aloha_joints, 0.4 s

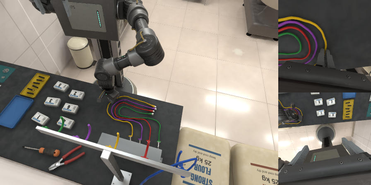R joints 161 10 -102 107 -62 66 -162, 314 -43 466, 0 0 -100, 0 -100 0, 110. L joints 98 24 -119 112 -63 -2 -36, 466 186 13, -1 0 -100, -52 -86 0, 5. Torso joints 732. Base. Camera 953 410 879, -55 -6 -83, -14 99 2
[1.713, 0.422, -2.078, 1.946, -1.107, -0.031, -0.632, 0.05, 2.803, 0.168, -1.779, 1.871, -1.077, 1.152, -2.829, 1.00, 0.732, 0.000, 0.000, 0.000]

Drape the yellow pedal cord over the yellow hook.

[1.758, 0.449, -2.053, 2.024, -1.129, -0.078, -0.503, 0.00, 2.803, 0.169, -1.777, 1.872, -1.077, 1.152, -2.827, 1.00, 0.733, 0.000, 0.000, 0.000]
